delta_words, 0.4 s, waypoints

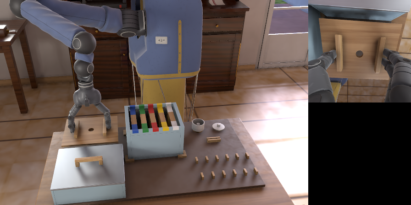R -280 786 1083, 0 99 -11, -99 -1 -12, 128, tips 0 -76 178, 15 74 179, -15 74 178. Base. Camera 893, 0 53 85, 100 1 0

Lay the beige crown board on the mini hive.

R right 37 up 113 away 4 tipaway 0 close 15t500524502i500481502m500480502
